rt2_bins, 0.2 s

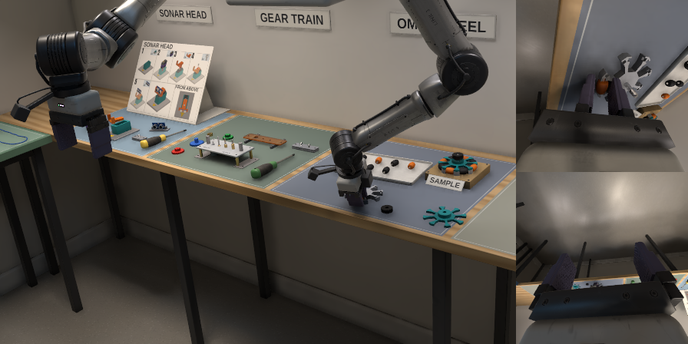R 630 -55 1204, 0 0 -100, 0 -100 0, 94. L -27 125 840, -36 -8 -93, -91 -20 37, 24. Base. Camera 1293 938 1600, -69 -60 -39, -61 78 -11

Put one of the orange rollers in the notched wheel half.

0 128 128 128 128 128 128 0 128 128 128 128 128 128 169 128 128 128
